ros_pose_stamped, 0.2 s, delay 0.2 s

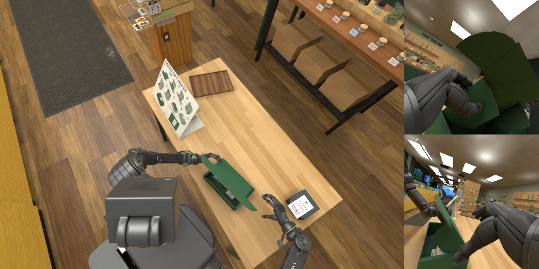R 427 -197 206, -13 73 -68, 55 62 56, 81, tips 13 -11 103, 18 90 104, 3 89 105, -11 90 102, -23 88 86. L 424 103 149, 10 -99 -4, -83 -6 -55, 31, tips 13 -17 104, 18 -59 105, 3 -61 105, -10 -62 102, -23 -59 92. Base. Camera 119 -78 1219, 31 31 -90, 72 -69 1
right_pose: {position: {x: 0.4268, y: -0.1971, z: 0.2057}, orientation: {x: -0.241, y: -0.883, z: -0.364, w: 0.172}}
right_gripper: {position: 0.0806}
right_thumb: {thumb_x: 0.0128, thumb_y: -0.0106, thumb_z: 0.1031}
right_index: {index_x: 0.0178, index_y: 0.0895, index_z: 0.1041}
right_middle: {middle_x: 0.0033, middle_y: 0.0894, middle_z: 0.1050}
right_ring: {ring_x: -0.0109, ring_y: 0.0896, ring_z: 0.1022}
right_little: {little_x: -0.0233, little_y: 0.0875, little_z: 0.0859}
left_pose: {position: {x: 0.4237, y: 0.1029, z: 0.1490}, orientation: {x: 0.372, y: -0.619, z: 0.626, w: 0.295}}
left_gripper: {position: 0.0305}
left_thumb: {thumb_x: 0.0126, thumb_y: -0.0168, thumb_z: 0.1040}
left_index: {index_x: 0.0178, index_y: -0.0593, index_z: 0.1049}
left_middle: {middle_x: 0.0034, middle_y: -0.0605, middle_z: 0.1055}
left_ring: {ring_x: -0.0100, ring_y: -0.0622, ring_z: 0.1023}
left_little: {little_x: -0.0226, little_y: -0.0592, little_z: 0.0917}
base: {forward: 0.0000, left: 0.0000, turn_left: 0.000}

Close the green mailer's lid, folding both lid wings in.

right_pose: {position: {x: 0.4209, y: -0.1663, z: 0.2384}, orientation: {x: -0.106, y: -0.985, z: -0.122, w: 0.069}}
right_gripper: {position: 0.0802}
right_thumb: {thumb_x: 0.0128, thumb_y: -0.0112, thumb_z: 0.1033}
right_middle: {middle_x: 0.0034, middle_y: 0.0895, middle_z: 0.1050}
right_ring: {ring_x: -0.0109, ring_y: 0.0893, ring_z: 0.1027}
right_little: {little_x: -0.0232, little_y: 0.0878, little_z: 0.0860}
left_pose: {position: {x: 0.4239, y: 0.1023, z: 0.1483}, orientation: {x: 0.374, y: -0.617, z: 0.626, w: 0.296}}
left_gripper: {position: 0.0293}
left_thumb: {thumb_x: 0.0126, thumb_y: -0.0175, thumb_z: 0.1041}
left_index: {index_x: 0.0180, index_y: -0.0586, index_z: 0.1049}
left_middle: {middle_x: 0.0034, middle_y: -0.0599, middle_z: 0.1047}
left_ring: {ring_x: -0.0106, ring_y: -0.0606, ring_z: 0.1020}
left_little: {little_x: -0.0232, little_y: -0.0575, little_z: 0.0918}
base: {forward: 0.0001, left: -0.0002, turn_left: 0.000}
